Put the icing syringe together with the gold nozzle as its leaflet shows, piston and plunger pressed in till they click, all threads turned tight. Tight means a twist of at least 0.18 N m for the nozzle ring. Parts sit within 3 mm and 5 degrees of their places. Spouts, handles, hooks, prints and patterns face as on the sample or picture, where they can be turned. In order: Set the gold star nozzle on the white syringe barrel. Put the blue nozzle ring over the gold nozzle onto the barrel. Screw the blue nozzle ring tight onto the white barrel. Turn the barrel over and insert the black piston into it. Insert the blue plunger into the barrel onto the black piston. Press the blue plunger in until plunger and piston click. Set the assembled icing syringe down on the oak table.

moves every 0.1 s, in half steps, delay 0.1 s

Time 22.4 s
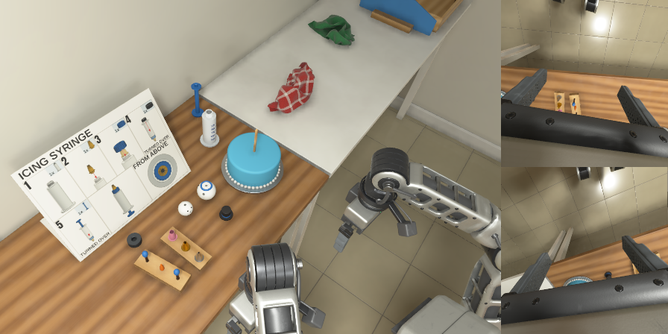C552 R569689355500600500428500431110e632664336 L515687308500600500428500430110e526666246

hold
R500498500 L500498500
R500490500e500490500 L500490500e500490500
R500480500e500478500 L500480500e500478500
R500470500e502468500 L500470500e500468498
R500462500e500462500 L500462500e500462500
R500454500e498458500 L500454500e500458502
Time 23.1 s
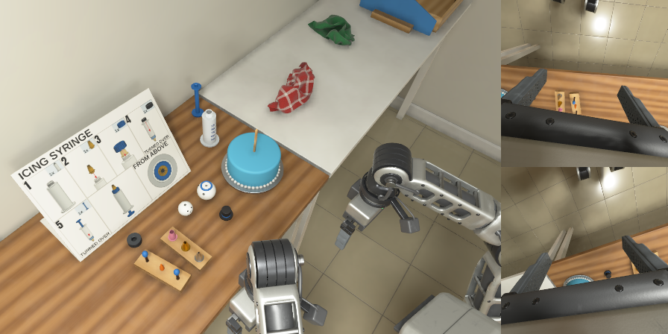C552 R569685355500600500428500431110e632660336 L515682308500600500428500431110e526662246

R500446500e494458499 L500446500e509454507
R500448500e494458499 L500448500e513454506
R500456500e498458500 L500456500e508456503
R500462500e502458500 L500462500e494460497
R500462500e502458500 L500462500e492460497
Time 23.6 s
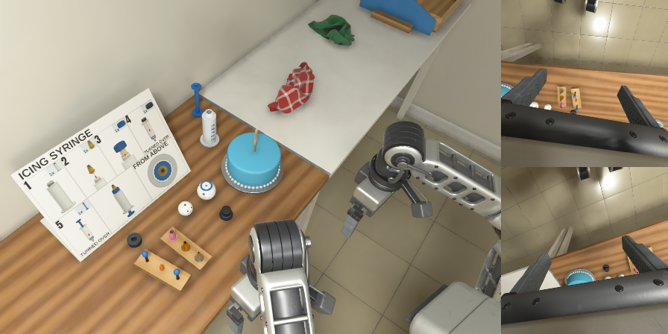C552 R569672355500600500428500431110e631649336 L515669308500600500428500431110e528650247

R500458500e500458500 L500458500e500458500
R500456500e498458500 L500456500e506456503
R500458500e500458500 L500458500e500458500
R500458500e500458500 L500458500e500458500
R500460500e502458500 L500460500e498458500
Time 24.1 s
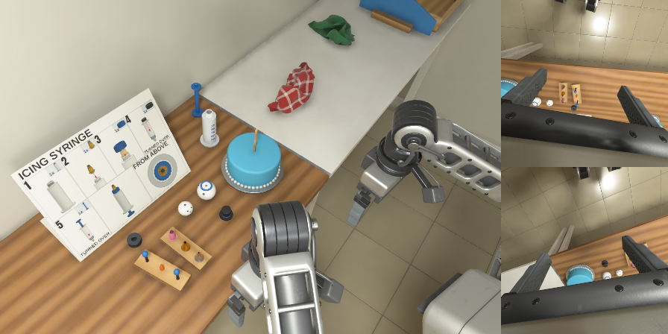C552 R569661355500600500428500431110e631637336 L516658308500600500428500431110e528639247

R500458500e500458500 L500458500e500458500
R500460500e502458500 L500460500e496460500
R500460500e500458500 L500460500e498458500
R500460500e500458500 L500460500e500458500
R500458500e500458500 L500458500e500458500
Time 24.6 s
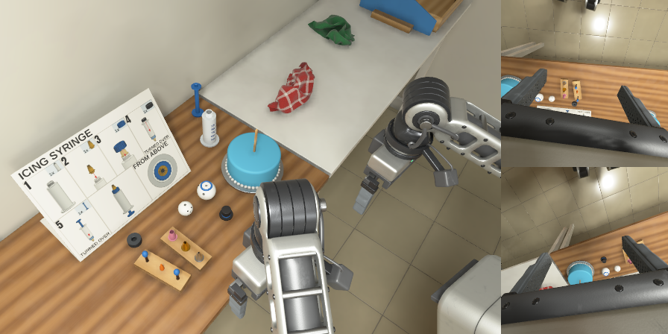C552 R569650355500600500428500431110e631626336 L515647308500600500428500431110e527628247

R500458500e500458500 L500456500e500458500
R500458500e500458500 L500458500e500458500
R500458500e500458500 L500458500e502458500
R500460500e500458500 L500460500e498458500
R500460500e500458500 L500460500e496460500
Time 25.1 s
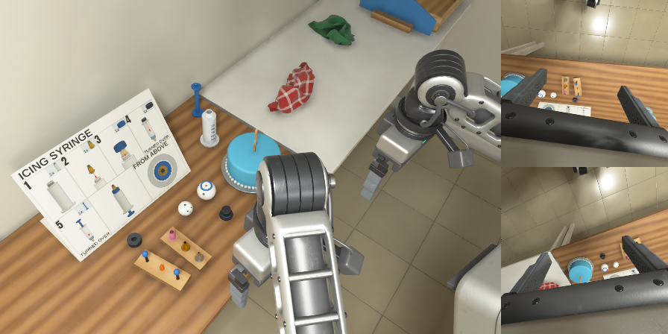C552 R569639355500600500428500431110e631615336 L515636308500600500428500431110e527617247

R500464500e502460500 L500464500e492462497
R500472500e506460503 L500472500e493462493
R500482500e506472503 L500482500e495472493
R500490500
hold
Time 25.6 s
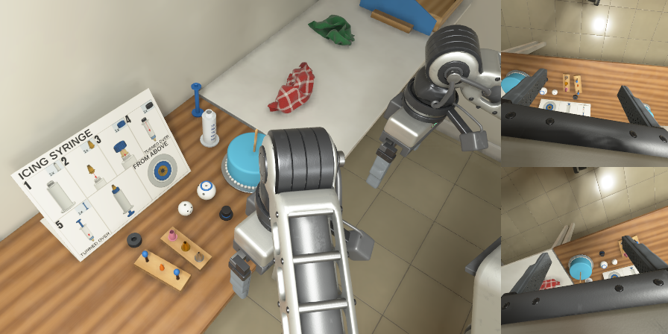C552 R569630355500600500428500431110e632604336 L516627308500600500428500430110e526607246

hold
hold
R500500500
B504500494
B512500483
B521499469
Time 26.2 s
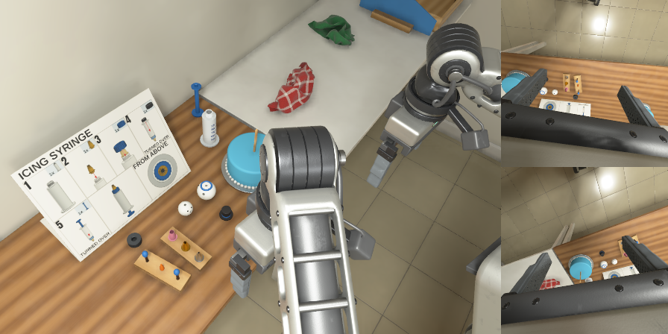C552 R569630355500600500428500431110e632604336 L516627309500600500428500431110e526607247

L497502508 B530499456
B537498445
R502500502 B543498436
B547497429
B550497425
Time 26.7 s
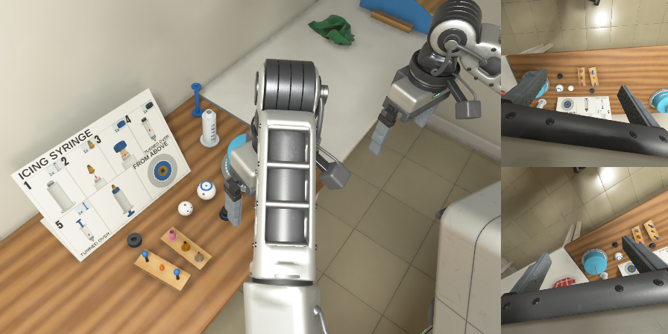C552 R575630373500600500417500444110e634604343 L515627336500600500417500444110e514607273

R502500502 L502500502 B551496424
B550496425
L502498500 B547496428
B544497434
B538498442
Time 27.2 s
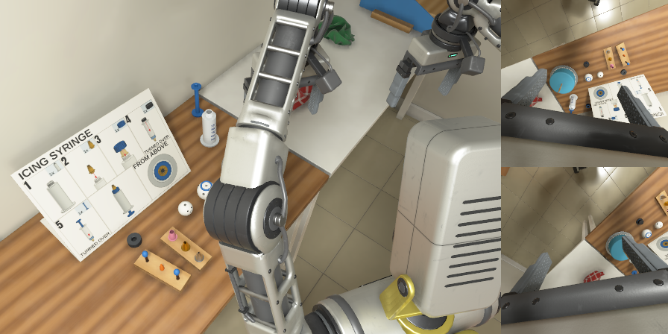C552 R592630398500600500405500470110e641604353 L524627381500600500405500469110e506607320

B531499453
B523499465
R498498496 B515500478
L498498496 B507500491
R496498498 B503500504
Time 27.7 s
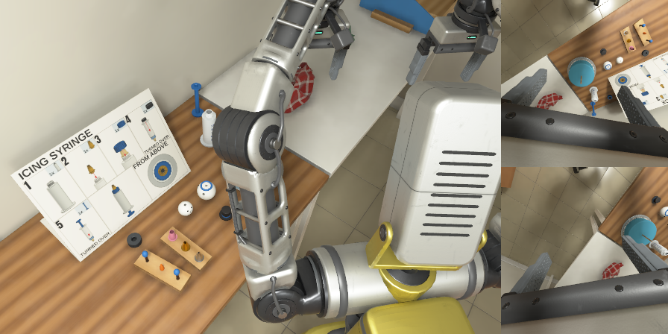C552 R605630411500600500401500485110e645604358 L534627404500600500401500485110e507607347

B504500515
B509500526
R498502504 L498502502 B514501536
B518501545
B521501554
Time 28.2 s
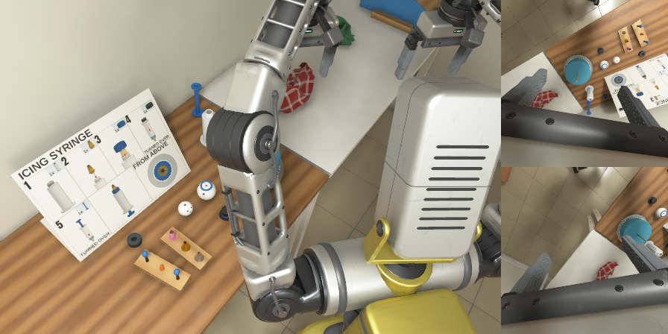C552 R597630415500600500402500479110e641604366 L528627404500600500402500478110e504607345

L496500500 B523501562
L498500500 B525501568
B527502573
R498500500 B529502577
B530502580
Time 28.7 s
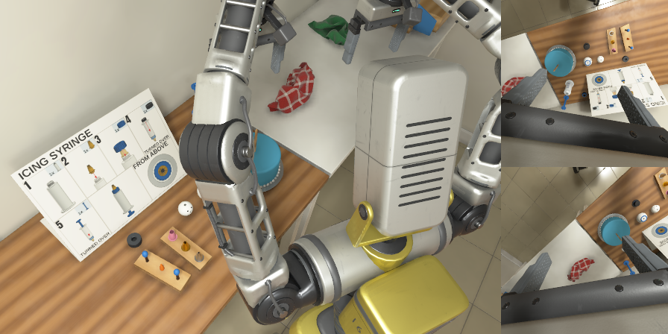C552 R569630429500600500410500456110e623604392 L504627402500600500410500456110e495607339

R498500500 B530502581
B530503580
B529503578
B527502575
B525501570
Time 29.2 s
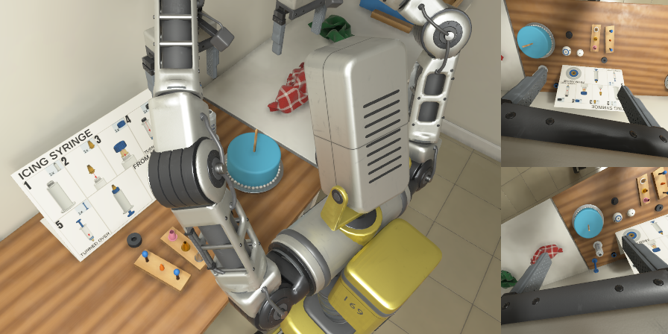C552 R530630437500600500427500432110e593604417 L476627391500600500427500432110e486607328

B524501564
B521501556
B518501548
B514501539
B511500529
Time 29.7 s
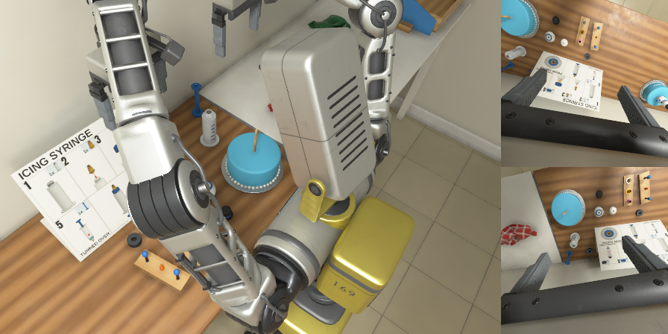C552 R500630434500600500444500417110e566604429 L458627377500600500444500417110e482607319

R504500500 B507500519
R504500502 L502500502
L502500502
hold
hold
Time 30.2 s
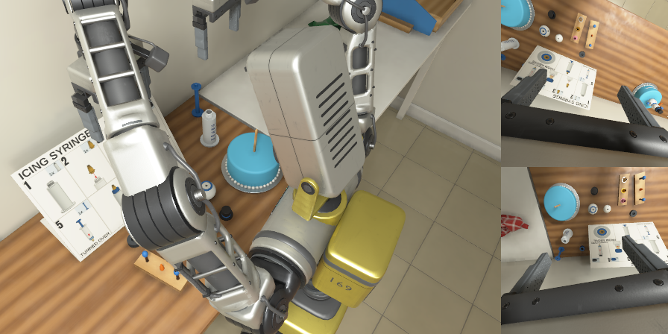C552 R493630433500600500449500414110e559605432 L454627373500600500450500414110e481607316

hold
R497514510498504502462e504508519 L498518496498500500460
R493532523493510505500e509518543 L497538492496502498460e477510473
R485558545487520509500e511536578 L494570483494504497460e463518455
R477580560483526510500e512556604 L489598477492506497460e450528446
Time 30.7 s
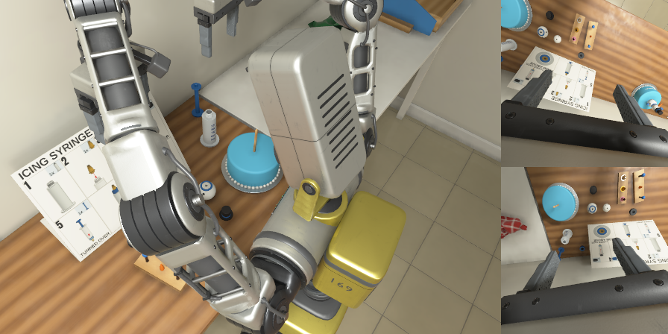C552 R493633435498600498447497416072e560606436 L454631372500600499449499414080e479608314

R474592569478532512500e511576612 L487614472493506495464e452532448
R473594571474534513500e514588604 L487618472493506495500e459532457
R475596572472536513500e520582585 L491620475491508495500e464532467
R478598570470538513500e524580569 L493622477491508493500e464532480
R480598568469538510500e525580559 L494624481491508493500e453544486
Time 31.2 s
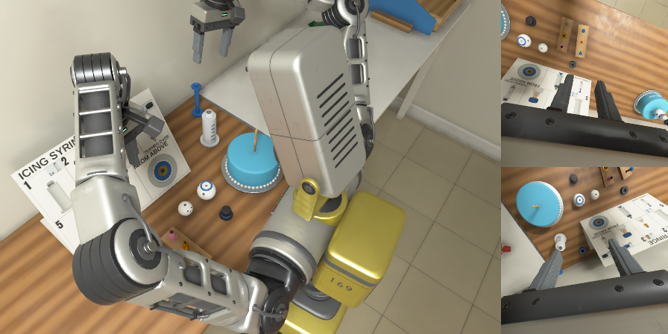C552 R486657453484597480426475437072e563625462 L451661366504600491444495417034e468616302

R482600566467538510500 L497624488493508493500e450550494
R486600565465538508500 L502622496493508493500e457544507
R490602563463538506500e524580537 L508622501493506493500e463538520
R493604560459538505500 L513622510495506491500e457552527
R495606558457538505500 L518622516495508491500e454562535
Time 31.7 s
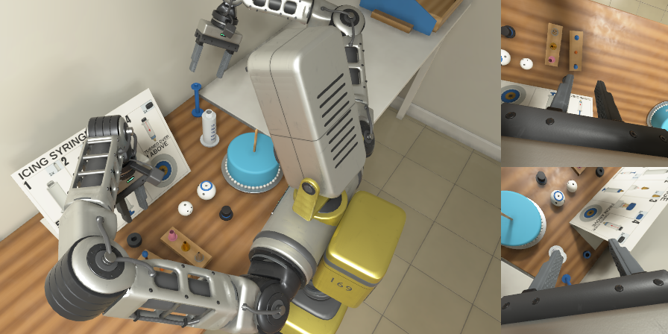C552 R482684470466585459414455478072e570646475 L451694363509598483438493422034e456627302

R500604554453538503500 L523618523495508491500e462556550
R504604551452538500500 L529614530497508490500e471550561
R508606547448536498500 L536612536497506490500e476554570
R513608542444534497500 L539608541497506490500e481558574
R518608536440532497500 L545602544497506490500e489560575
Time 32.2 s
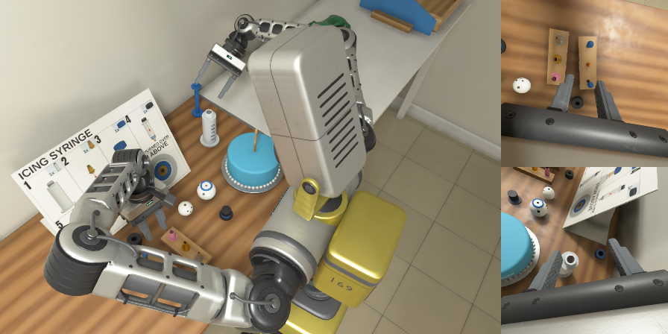C552 R482712484447562442415456530072e571664480 L458726370517596478432495427034e446642317

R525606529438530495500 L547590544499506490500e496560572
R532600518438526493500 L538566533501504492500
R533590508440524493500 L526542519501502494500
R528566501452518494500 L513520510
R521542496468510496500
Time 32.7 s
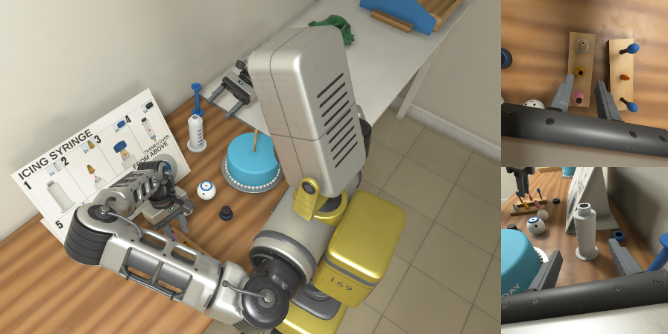C552 R489739491432528432427489568072e563687479 L469747379524594475429500430034e445656333

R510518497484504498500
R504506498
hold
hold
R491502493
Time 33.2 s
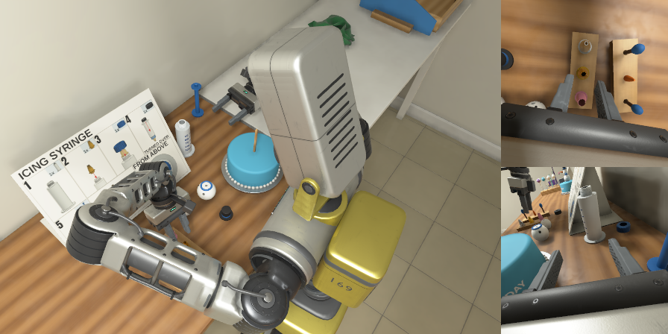C552 R492745491429519432430500572072e561695477 L469747379524594475429500430034e445657333

R480504485 L498500502
R459504473 L498500504
R442502465 L500500504
R432500462
R432496464
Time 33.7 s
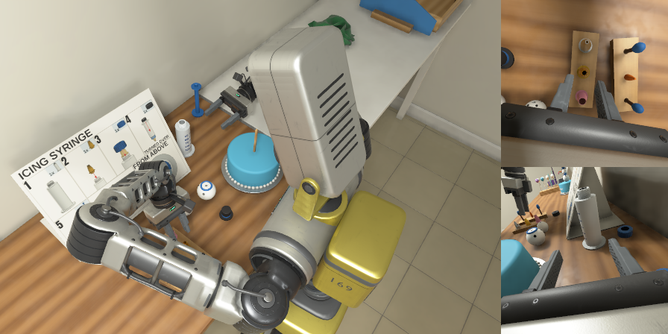C552 R484746486430519432430500572072e559694476 L469747380524594475428500430034e445657333

R449496474
R470496484
R487498492
hold
hold
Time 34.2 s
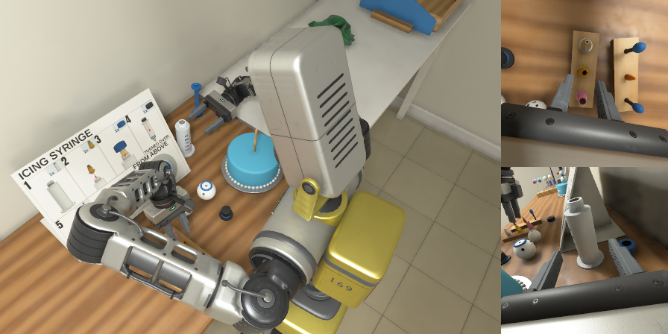C552 R472745480430519432430500572072e554694476 L469747380524594475429500430034e445657334

hold
hold
R495502495 L502506498
R487504488 L504514496
R477506475e486496498 L507528493
R468508468 L511538491
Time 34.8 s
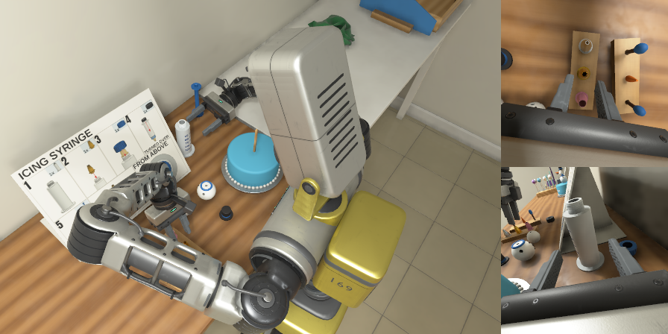C552 R470745478429519432430500572072e554694475 L469749379524594476429500430034e445658334

R464510466 L511540489
R464510464 L509538491
R468510466 L507528493e495524495
R469508470 L504516496e495522493
R478506479 L502506498e496516496
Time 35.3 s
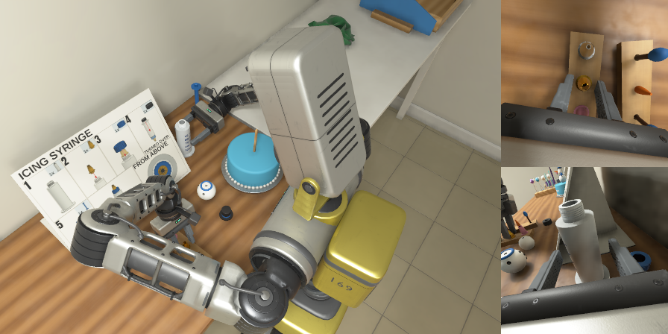C552 R461748469430519432430500572072e549695474 L472758377524594475429500430034e444663335

R486504486
hold
hold
hold
L500500500
R500498500500500500460 L500500500500500500466
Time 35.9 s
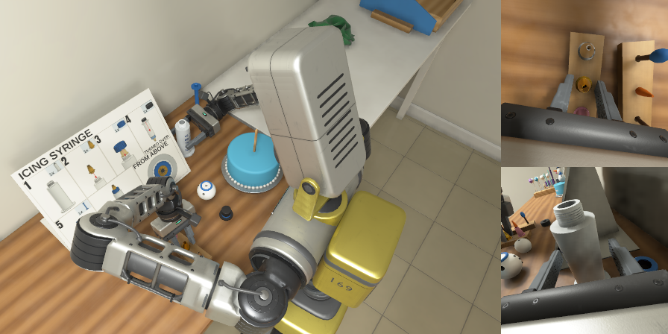C552 R459749466430519432430500572072e547696473 L472759377524594475429500430034e444665334

R500498500500500500460
R500500500500500500460
R500500500500500500490
R500498500500500500490
R502490500500500500490 L500492500
R506476499500498500500 L500480500
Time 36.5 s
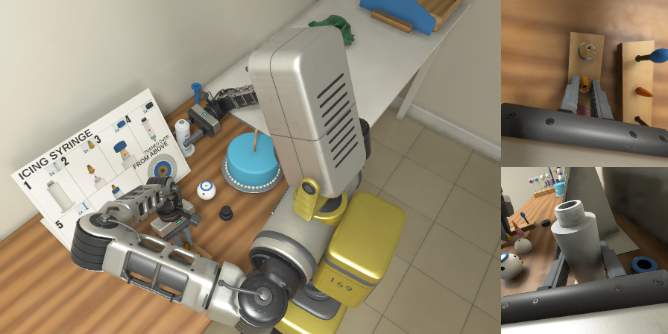C552 R459748466430519432430500572045e547696473 L472759377524594475429500430017e444665334

R519452492500494500500 L499458508
R534430482502488500500 L500438518
R548416465502484500500e555432527 L504418533498500500500
R557414446500480500500 L507406543
R555420426500478500500 L510400552498500498500e521454525
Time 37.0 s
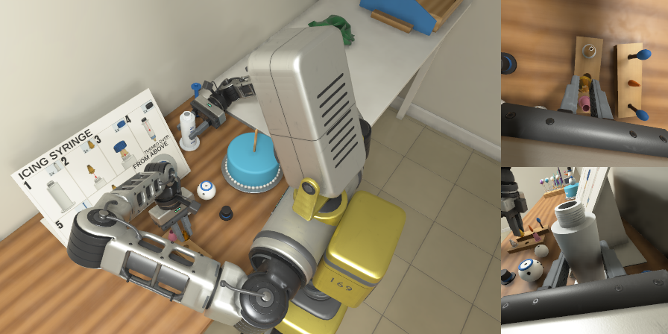C552 R465734462435520427425499567045e557684478 L472746381524594475429500430017e445659333

R549432411500476500500 L512400554e525452527
R540446398500474500500 L514398554
R533458389498474500500 L514398552
R522472384498474500500 L516398552
R512484381498474500500e468490498 L516398552e520482518
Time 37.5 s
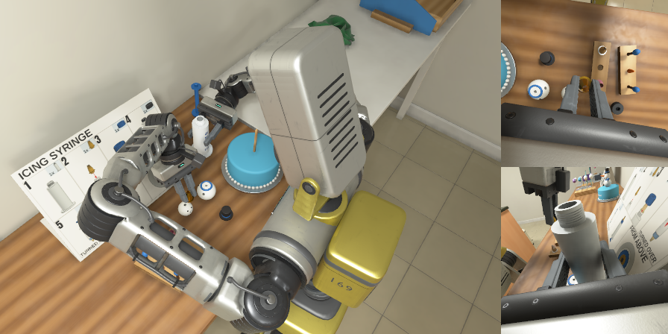C552 R477718438452520415413500549045e568674480 L475719395525593475429500430017e451647340

R506492384498474500500e450492496 L516398550500498500500e540462535
R503498392500476500500 L514404548500498500500e550456538
R503500420500482500500 L515422542
R500500450500488500500 L514448532
R499500478 L508478521
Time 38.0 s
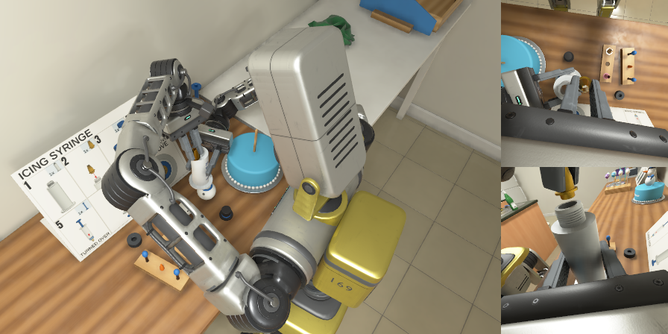C552 R479715409471519406404500529045e557673479 L480693408525594475429500429017e461639350

L503498510502500502500
hold
hold
hold
hold
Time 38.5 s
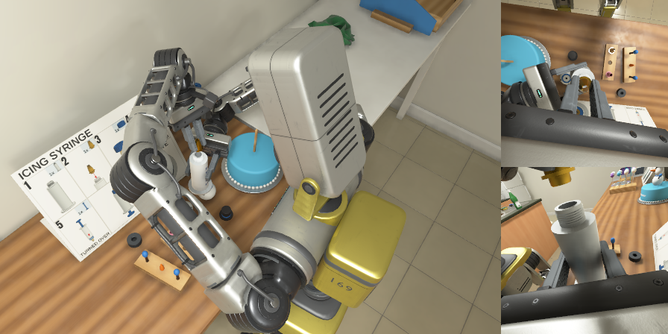C552 R479715406474519405404500527045e555673479 L481690411524594476429500429017e464638352

L500504500
L500508498
L500514496500500498500
L500518496
L500518498
L500516500
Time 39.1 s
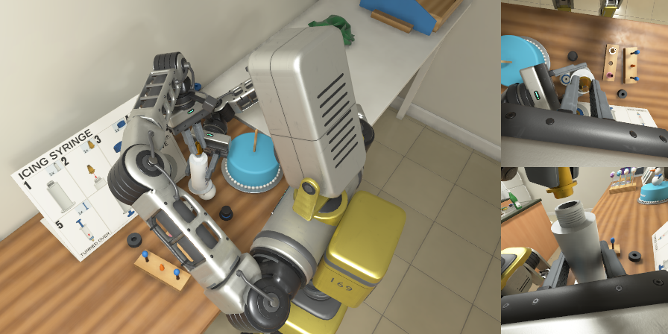C552 R479715406474519405404500527045e555673479 L481693410525594476429501429017e462639351

L500512500
L500508500
hold
hold
hold
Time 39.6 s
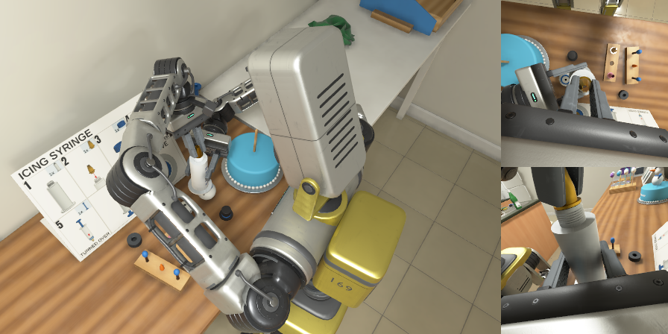C552 R479715406474519405404500527045e555673479 L481696410525594476429501429017e462641351

L500500500500500500540
L500500500500500500540
L500500500500500500540
L500500500500500500516
hold
hold
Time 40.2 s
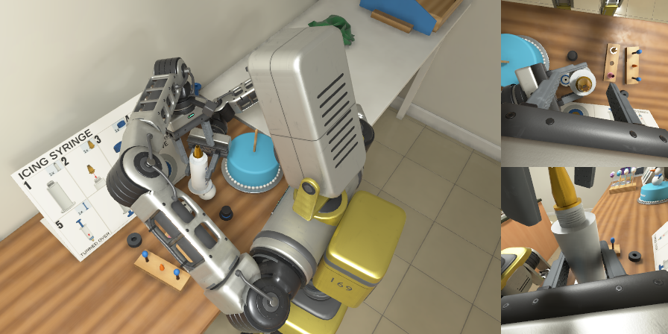C552 R479715406474519405404500527045e555673479 L481696410525594476429501429072e462641352

L500494500
L500486500
L500478500502496498500
L496476504503488492500
L487488507506476483500
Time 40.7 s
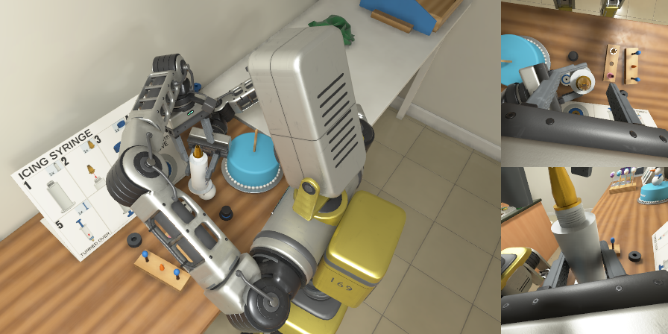C552 R479715406474519405404500527045e555673479 L481692410526594477431502428072e462640351

L477516507509460473500e462522465
L473540507510450463500
L471552503507446457500
L472556501505446454500
L472556497502446450500
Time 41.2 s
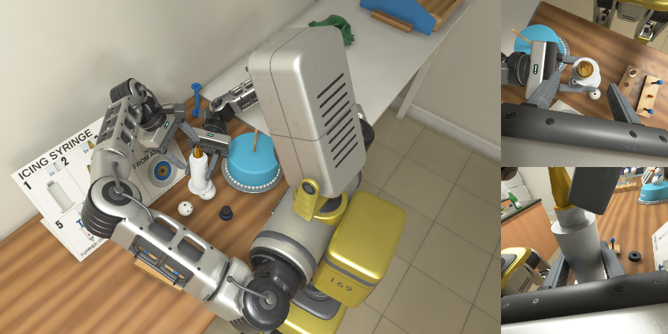C552 R479715406474519406404500527045e555673479 L475700412559581501469523408072e451648341

L473554493500450448500
L473554489498454445500
L478552485497458443500e478586445
L482552482495462439500e488586450
L488548480493466439500
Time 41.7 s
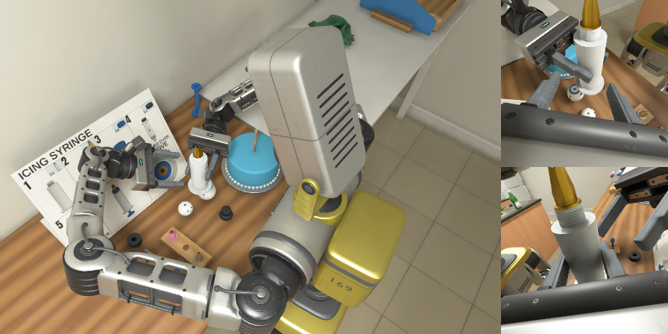C552 R479715406474519406404500527045e555673479 L468714409584544532524523406072e441671325

L497540477493470439500
L502528480494478449500
L508516487496486463500
L509504495498492480500
hold
